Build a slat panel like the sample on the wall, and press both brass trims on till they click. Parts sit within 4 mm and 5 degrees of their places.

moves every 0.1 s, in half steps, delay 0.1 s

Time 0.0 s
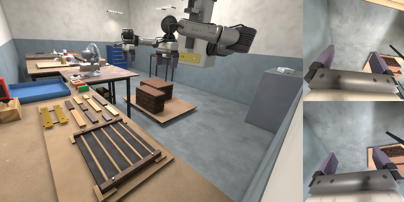C524 R457537524500600500435500576094e457502604 L519528427500600500435500576094e600494419

hold
B502500503
B507500512
B514500524
B521500536
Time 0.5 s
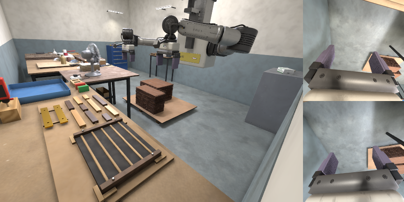C524 R456537515500600500432500573094e453502598 L523528421500600500432500573094e602494417

B528499547
B534498557
B539496565
B543493571
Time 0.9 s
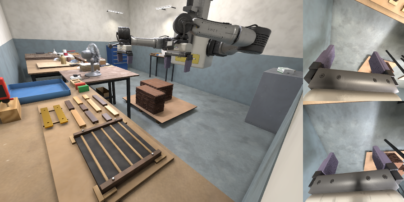C524 R454537482500600500420500560094e438502566 L536528401500600500420500560094e614494411

B545491576
B546489579
B546485579
B545482578
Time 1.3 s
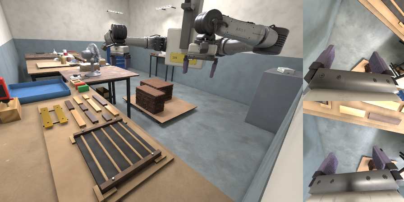C524 R457537440500600500408500540094e422502519 L556528381500600500408500540094e630494409

B542481575
B537481570
B533481564
B527482555
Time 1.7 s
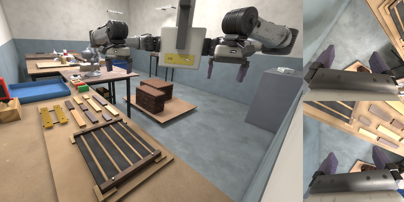C524 R464537412500600500403500522094e415502476 L571528371500600500403500522094e641494413

B521484545
B515488534
B508493522
B502498511
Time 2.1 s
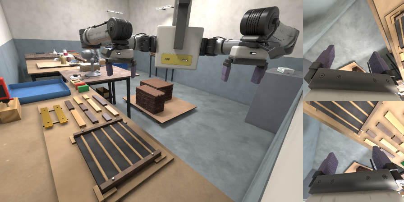C524 R469537397500600500401500512094e414502456 L581528368500600500401500512094e645494417

hold
hold
hold
hold
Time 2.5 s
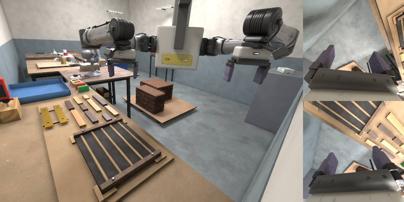C524 R470537397500600500401500511094e415502456 L582528369500600500401500511094e646494418

hold
hold
E495500
E476501
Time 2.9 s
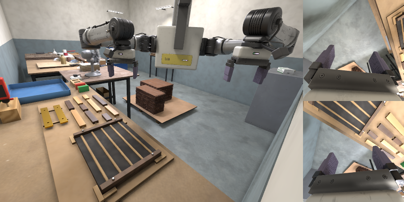C524 R470537397500600500401500511094e415502456 L582528369500600500401500511094e646494418

E445503
E410505
E381507
E364508
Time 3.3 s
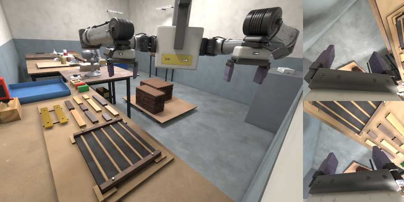C524 R470537397500600500401500511094e415502456 L582528369500600500401500511094e646494418

E362509
E374508
E399506
E435504
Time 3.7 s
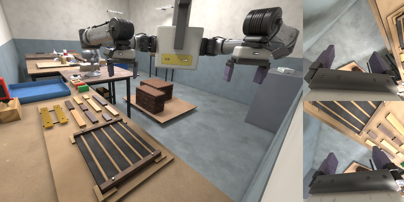C524 R470537397500600500401500511094e415502456 L582528369500600500401500511094e646494418

hold
hold
hold
hold
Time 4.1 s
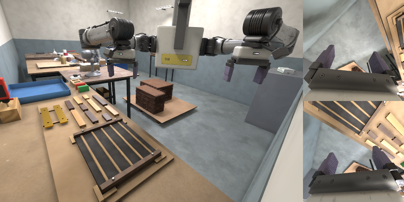C524 R470537397500600500401500511094e415502456 L582528369500600500401500511094e646494418

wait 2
R489502510500500500466
R476506522500498500500
R454514543500490500500
R437518559500482500500
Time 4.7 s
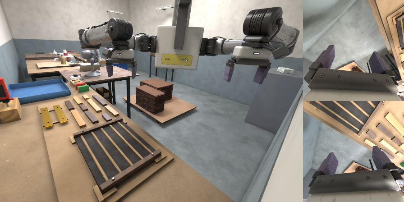C524 R467538400500600500400500510094e410503461 L582528369500600500401500511094e646494418

R425520571500478500500
R422522574500474500500
R419522575502472501500
R419522575502470501500
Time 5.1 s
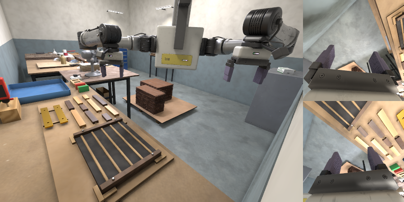C524 R449543417500600500401500490060e400506482 L582528369500600500401500511094e646494418

R419522575500470500500
R419522575500470500500
R421522576502468501500
R422522574502468501500
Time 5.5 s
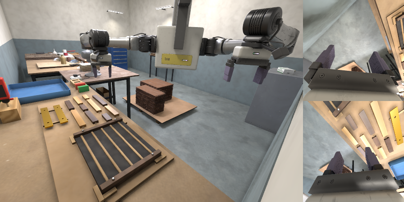C524 R434547431500600500405500470060e394506506 L582528369500600500401500511094e646494418

R420522573500470500500
R419522575500470500500
R421522576500470500500
R423522572500472500500e514494593
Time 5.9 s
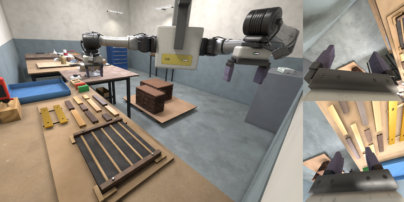C524 R416552447500600500414500449060e395503529 L582528369500600500401500511094e646494418

R431520563500478500500e515498577
R445514552500482500500
R462510535502488501500
R477508522502494501500
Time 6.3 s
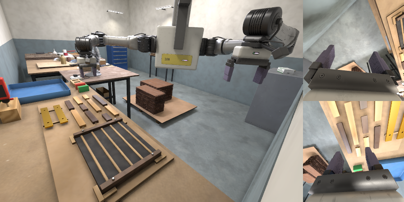C524 R403555460501600500423500437060e398502542 L582528369500600500401500511094e646494418

R489502510
hold
hold
hold
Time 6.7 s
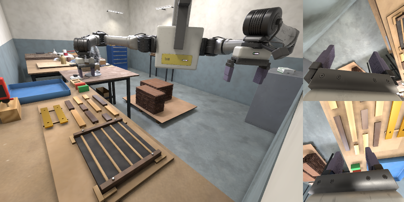C524 R401556462500600500424500435060e399502543 L582528369500600500401500511094e646494418

R500504500 L500504500
R500514500e500516500 L500514500e500514500
R500528500e500532500 L500528500e500530500
R500542500e500542500 L500542500e500542500
R500552500e500542500 L500552500e500546500
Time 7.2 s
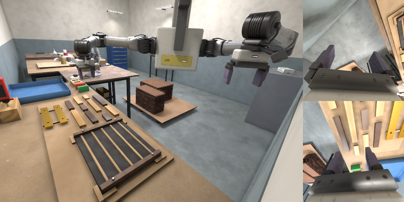C524 R401560462500600500424500435060e399507543 L582533368500600500401500511094e646499418

R500556500e500546500 L500556500e502550501
R500550500e500546500 L500550500e502548501
R500544500e500546500 L500542500e500546500
R500542500e500546500 L500542500e500544500
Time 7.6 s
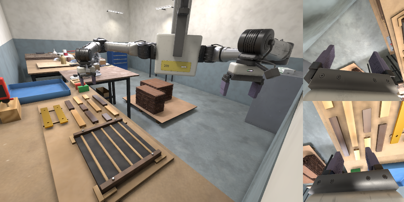C524 R401572462500600500424500435060e399517543 L582544368500600500401500511094e646510418

R500542500e500544500 L500542500e500544500
R500542500e500544500 L500544500e500544500
R500544500e500544500 L500544500e500544500
R500538500e500544500 L500538500e500540500
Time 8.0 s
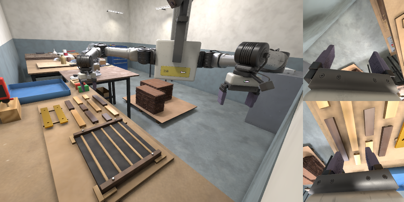C524 R401581462500600500424500435060e399527543 L582553368500600500401500511094e646519418

R500526500e501540503 L500526500e499530502
R500512500 Le498518499
hold
hold
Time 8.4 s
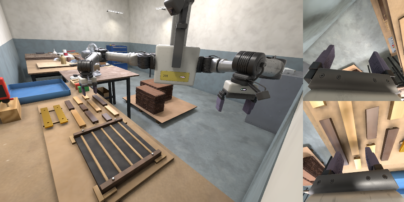C524 R401585462500600500424500435060e399531543 L582557368500600500401500511094e646523418

hold
hold
R500510500500500500486
R500524500
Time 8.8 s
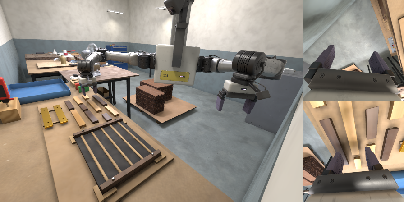C524 R401586462500600500424500435060e399531543 L582558368500600500401500511094e646524418

R500538500
R502546501
R502538501
R500524500
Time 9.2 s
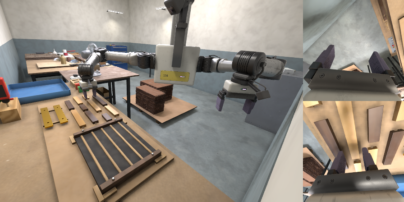C524 R401595462500600500424500435046e398531542 L582558368500600500401500511094e646524418

R500512500
hold
hold
hold
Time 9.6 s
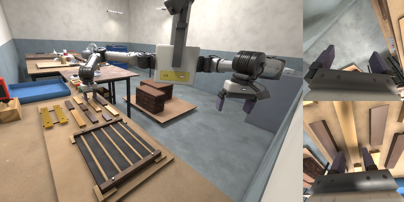C524 R401596462500600500424500435046e398531541 L582558368500600500401500511094e646524418

R500516500e499506502
R500530500500502500500e498508495
R500534500e497508492
R500528500
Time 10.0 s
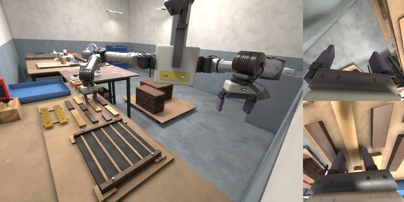C524 R401601462500600500423500436046e398532540 L582558369500600500401500511094e646524418

R500516500
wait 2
R500500500500500500460
R500500500500500500460
R500500500500500500460
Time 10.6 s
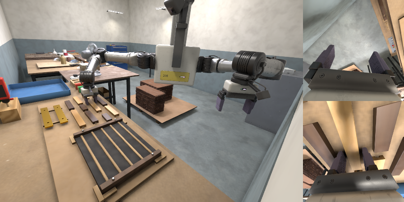C524 R401603462500600500423500436046e398533540 L582558368500600500401500511094e646524418

hold
R500500500500500500460
hold
hold
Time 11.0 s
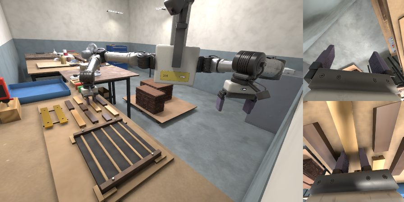C524 R401603462500600500423500436030e398533540 L582558368500600500401500511094e646524418

hold
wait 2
R500486500
R502470496
R506448483
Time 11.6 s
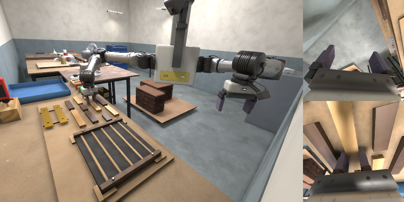C524 R401599462500600500423500436029e398532540 L582558369500600500401500511094e646524418

R512434466
R520444437
R530464412498500499500
R534482399
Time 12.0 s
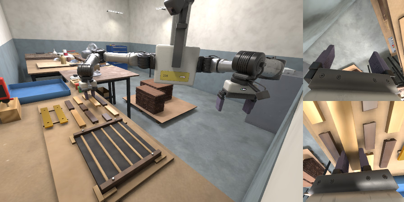C524 R405589450500600500423500436029e395533530 L582558369500600500401500511094e646524418

R535492397498498499500 L500500500
R534498399
R534500399498500499500
R535500397496500498500
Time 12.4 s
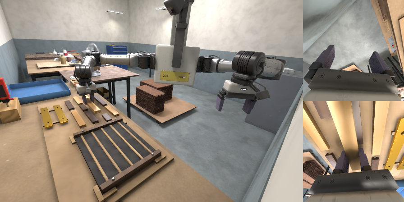C524 R413588425501600499423500436029e394537508 L582558369500600500401500511094e646524418

R535500397e514508398
R536500398e520502399
R534500399498500499500
R534500399
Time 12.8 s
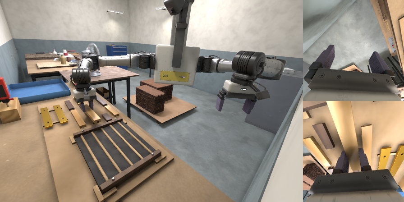C524 R420588406502600498424500436029e399538486 L582558369500600500401500511094e646524418

R534500399496500498500
R535500397
R535500397
R534502399498498499500e559500406
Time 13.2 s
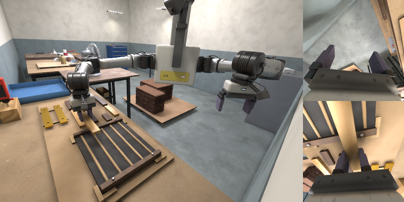C524 R427588384503600497424500435029e408540465 L582558369500600500401500511094e646524418

R532506402e563500417
R528512416e561504429
R523520436498500499500e552510445
R513522462
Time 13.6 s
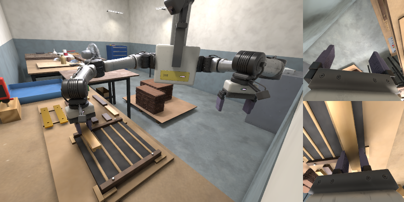C524 R434590366504600497424501435029e421541448 L582558368500600500401500511094e646524418

R504520482
hold
hold
hold
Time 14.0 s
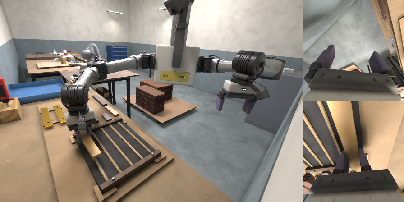C524 R434593364504600496424500435029e424542446 L582558369500600500401500511094e646524418

R500500500
hold
R499506497
R499510497498500499500
R501514498
R500516500
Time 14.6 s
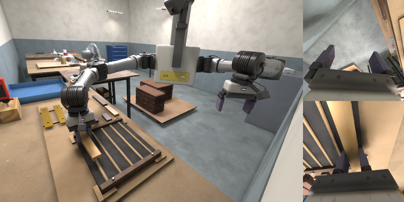C524 R434595363504600496424500435029e424543446 L582558369500600500401500511094e646524418

R499516502
R497514503
R497512503504500502500
R497512501506500505500
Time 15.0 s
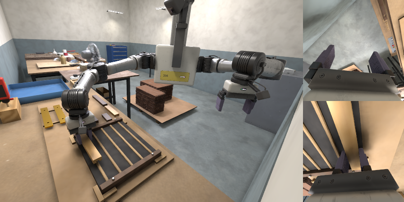C524 R434598364504600496424500435029e424544446 L582558369500600500401500511094e646524418

R500512500506500505500
R500510500505500504500
R500506500
hold
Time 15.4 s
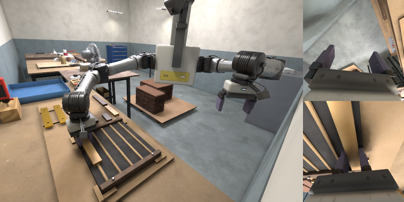C524 R434600364500600500424500435029e426545444 L582558369500600500401500511094e646524418

hold
R500502500500500500510
R500502500500500500507
hold
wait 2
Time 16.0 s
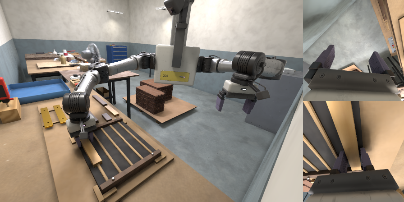C524 R434600364500600500424500435039e426545444 L582558369500600500401500511094e646524418

hold
R500492500
R500476500
R491460514
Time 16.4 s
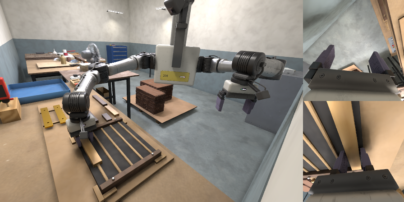C524 R434598364500600500424500435036e426544444 L582558369500600500401500511094e646524418

R478446538
R461450566500500500510e436470561
R450468585
R444486597
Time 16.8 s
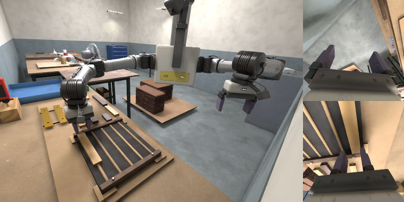C524 R427589375500600500424500435036e414539456 L582558369500600500401500511094e646524418

R444496602
R444500602
R442502601
R443500599
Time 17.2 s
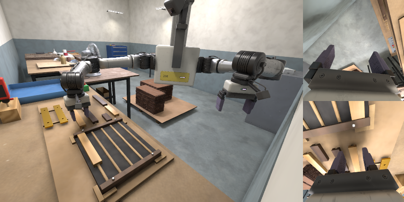C524 R415588397500600500424500435046e402539478 L582558369500600500401500511094e646524418

R443502599e465488599
R443502599
R443500599500498500500
R443502599
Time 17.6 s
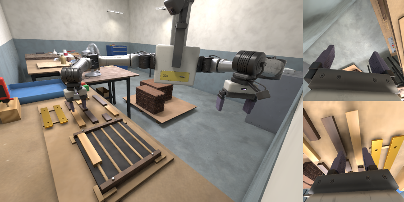C524 R403588418500600500424500435046e395537499 L582558369500600500401500511094e646524418

R443500599
R446500598
R446500598
R444500597
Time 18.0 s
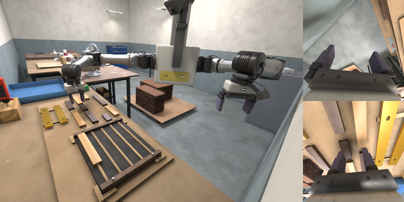C524 R391588439500600499425500434046e394535521 L582558369500600500401500511094e646524418

R444500597
R443504599e514492584
R444508597e518494579
R451516587e518496566
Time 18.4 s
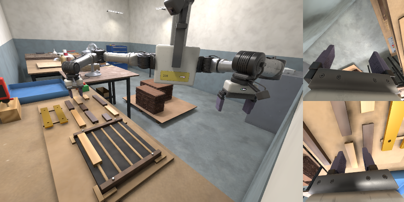C524 R379589460500600499425500434046e397533539 L582558369500600500401500511094e646524418

R460528572e515498549
R471532548
R485528524
R495520506
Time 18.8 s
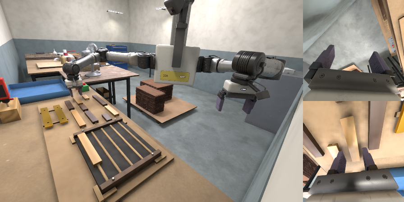C524 R372595472500600499425500434046e400532547 L582558369500600500401500511094e646524418

R499510502
hold
hold
hold
R501516498
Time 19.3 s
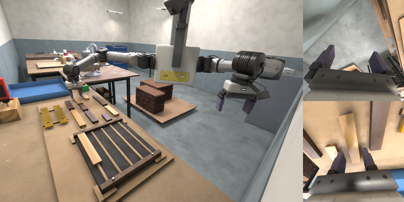C524 R372596472500600500425500434046e400532547 L582558369500600500401500511094e646524418

R501530498
R500534500502500501500
R500526500
R500516500
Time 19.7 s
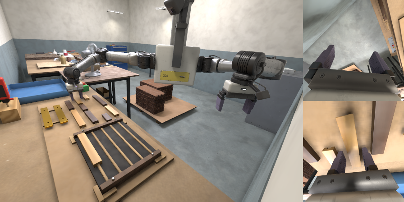C524 R372602472500600500425500434046e399532545 L582558369500600500401500511094e646524418

hold
hold
R500498500500500500460
R500498500500500500460
R500500500500500500460
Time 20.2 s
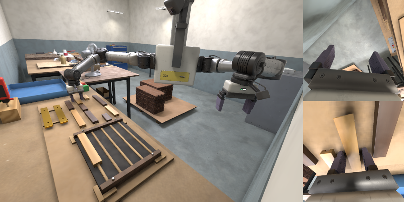C524 R372603472500600500425500434046e399532545 L582558369500600500401500511094e646524418

hold
hold
R500500500500500500461
hold
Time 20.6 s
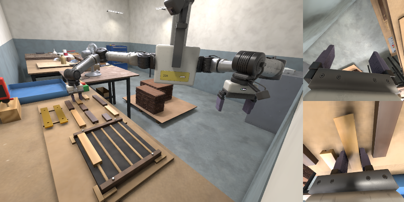C524 R372603472500600500425500434030e399532545 L582558369500600500401500511094e646524418

hold
hold
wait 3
R500484500
R502466496
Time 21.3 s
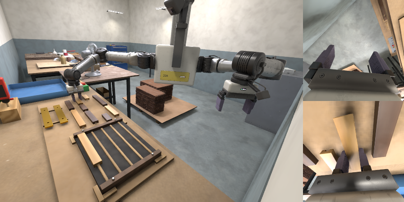C524 R372602472500600500425500434029e399532545 L582558369500600500401500511094e646524418

R511446481
R524434463
R544444439498500499500
R558466419
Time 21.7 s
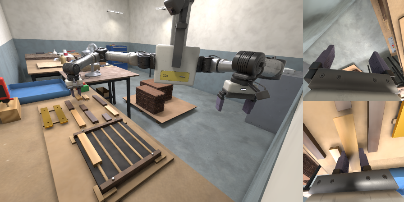C524 R377590464500600500424500434029e398532542 L582558369500600500401500511094e646524418

R564486409499500497500
R565496407499500497500
R565500407
R565500407498500499500
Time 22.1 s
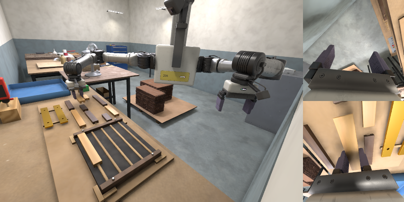C524 R391588445501600499424500434029e395534526 L582558369500600500401500511094e646524418

R565500407496500498500
R565500407
R565500407
R565500407499500497500e507508404
